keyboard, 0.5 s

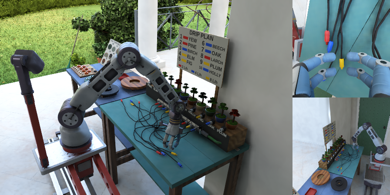R 141 878 1095, -10 98 -18, 52 20 83, 21, tips 18 -18 131, 18 19 131, -18 19 131, -18 -19 131. Base. Camera 915, 0 46 89, 100 0 0

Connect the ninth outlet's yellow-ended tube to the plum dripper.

> a3 f28 s4 e1
